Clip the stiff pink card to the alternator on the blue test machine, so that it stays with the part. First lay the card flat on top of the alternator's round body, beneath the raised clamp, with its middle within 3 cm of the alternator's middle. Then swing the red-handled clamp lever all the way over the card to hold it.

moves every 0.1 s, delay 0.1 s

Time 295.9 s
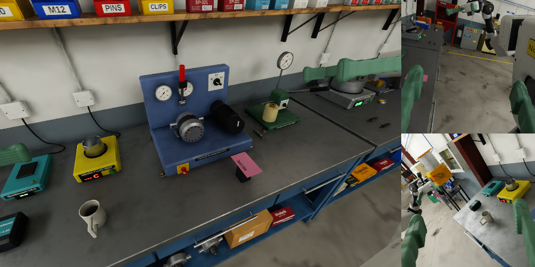C539 R555530336402517509515539591124e653575284 L435549286597509524524492403124e348583203

hold
R499505502500502500500
R499513506500505501500
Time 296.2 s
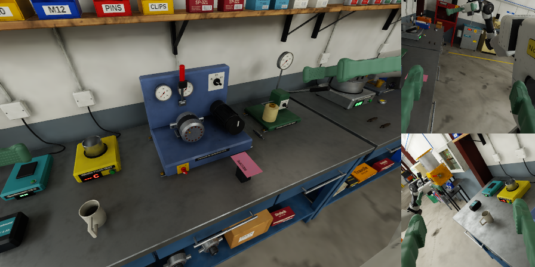C539 R555530336402517510516539591124e653575284 L435549286597509524524492403124e348583203

R497525512499508502500
R496536517499512502500
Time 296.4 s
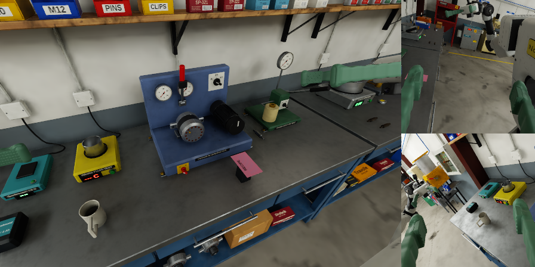C539 R554534338402516514519539590124e653578283 L435549286597509524524492403124e348583203

R494544521499514501500
R492548523499514499500
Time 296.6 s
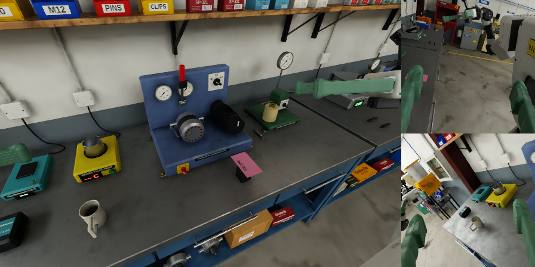C539 R553542342404515523527540588124e651585279 L435549286597509524524492403124e348583203

R490548524498514497500
R490548524497514495500
